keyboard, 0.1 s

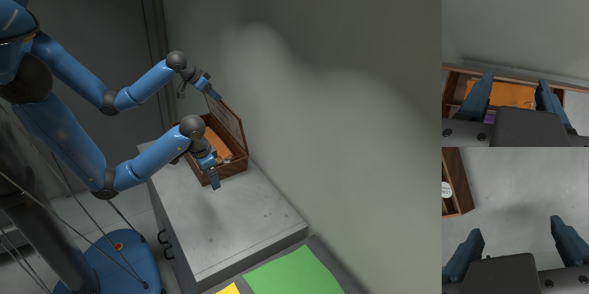R -39 685 653, 19 98 9, 46 0 -89, 94. L -28 572 1012, 59 75 30, 46 0 -89, 60. Base. Camera 880, 0 65 76, 100 0 0

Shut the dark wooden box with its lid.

L> a10 f4 s5 i1 l1 x8
